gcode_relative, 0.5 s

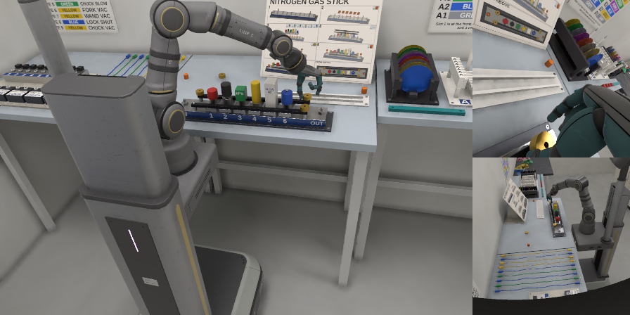R 353 -371 927, 0 0 -100, 50 -86 0, 28, tips 12 11 104, 12 66 105, 6 36 62. Base. Camera -702 -481 1509, 74 27 -62, 27 -96 -9

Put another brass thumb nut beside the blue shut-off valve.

G91 G1 X-6.2 Y-34.5 Z-0.7 A0.0 B0.0 C0.0 S23.2
M100 (thumb) -0.4 3.0 0.2
